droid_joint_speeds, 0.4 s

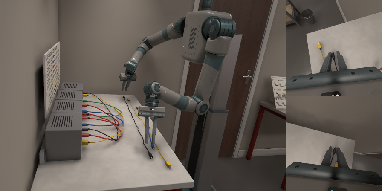R joints 42 64 -87 114 34 -89 146, 413 -500 83, 7 -50 -86, -99 -13 0, 21. L joints -1 -7 10 115 -35 -100 61, 435 386 83, 8 49 -87, 99 -15 1, 22. Torso joints 917. Base. Camera 754 1286 598, -26 -92 -29, -96 24 11

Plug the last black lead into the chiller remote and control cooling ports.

[-0.04, -0.05, 0.03, -0.12, 0.06, 0.02, 0.13, 0.84, 0.02, -0.03, 0.04, -0.13, -0.05, 0.03, 0.19, 0.83, 0.000, 0.000, 0.000, 0.000]
